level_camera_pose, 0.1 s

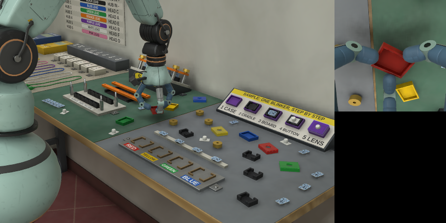R -33 499 1300, 0 100 0, -22 0 97, 35, tips 0 -24 132, 23 12 133, -23 12 133. Base. Camera 1327, 0 36 93, 100 0 0
R492625575500600500478500597035t500500500i500500500m500500500 B500500500

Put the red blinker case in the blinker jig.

R490619565500600500468500595021t500501500i496499498m504499498
